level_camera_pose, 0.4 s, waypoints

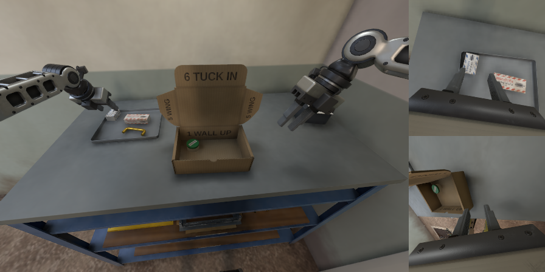R 242 264 342, -42 91 -2, 91 42 4, 32. L -404 332 539, -1 83 55, 100 0 1, 52. Base. Camera 408, 0 67 74, 100 0 0
R561566336458591498591542504032 L399583385499583555600500501052 B500500500

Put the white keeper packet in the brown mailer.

L394584391499582557600500501052
